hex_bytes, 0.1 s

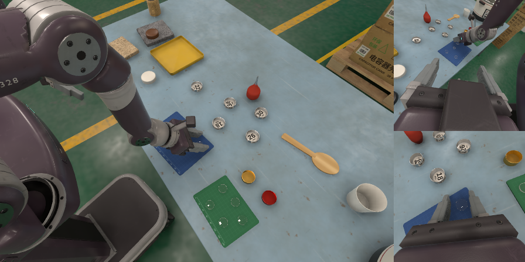R -16 596 305, 64 73 23, 34 0 -94, 44. L -324 428 415, 83 44 -33, -30 -13 -94, 94. Camera 627, -4 87 50, 100 5 0

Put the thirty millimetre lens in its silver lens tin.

7DB807824800800800879800800800800800800000
